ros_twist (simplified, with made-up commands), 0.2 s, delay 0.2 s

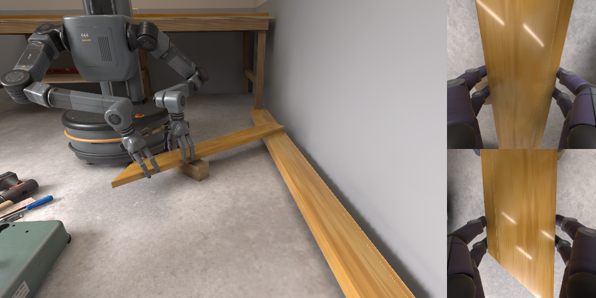R 444 237 105, -17 25 -95, 84 54 -1, 122, tips 22 -72 177, 22 69 177, -22 69 177, -22 -70 176. L 349 383 111, 1 0 -100, -84 -54 -1, 121, tips 22 71 177, 22 -70 177, -22 -70 176, -22 69 176. Camera 1444 536 635, -91 5 -42, 6 100 -1

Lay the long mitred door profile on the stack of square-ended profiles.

right_twist: {linear: {x: -0.109, y: 0.153, z: 0.001}, angular: {x: 0.01, y: 0.01, z: 0.24}}
right_gripper: {position: 0.107}
right_thumb: {thumb_x: 0.000, thumb_y: 0.000, thumb_z: 0.000}
right_index: {index_x: 0.000, index_y: 0.000, index_z: 0.000}
right_middle: {middle_x: 0.000, middle_y: 0.000, middle_z: 0.000}
right_ring: {ring_x: 0.000, ring_y: 0.000, ring_z: 0.000}
left_twist: {linear: {x: -0.146, y: 0.127, z: 0.000}, angular: {x: 0.00, y: 0.01, z: 0.25}}
left_gripper: {position: 0.107}
left_thumb: {thumb_x: 0.000, thumb_y: 0.000, thumb_z: 0.000}
left_index: {index_x: 0.000, index_y: 0.000, index_z: 0.000}
left_middle: {middle_x: 0.000, middle_y: 0.000, middle_z: 0.000}
left_ring: {ring_x: 0.000, ring_y: 0.000, ring_z: 0.000}
